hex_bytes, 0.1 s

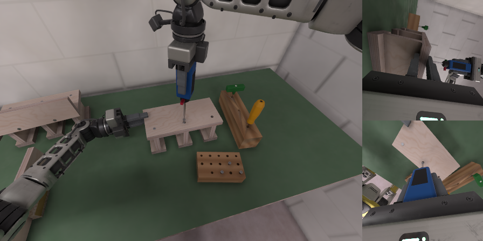R 11 256 346, -2 100 0, 34 1 94, 42. L -132 428 374, 95 0 30, 0 -100 0, 18. Base. Head 0 50. Camera 535, 0 76 65, 100 0 0

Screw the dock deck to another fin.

7FE806808800800800B65800800800800800800FF2800800800800800
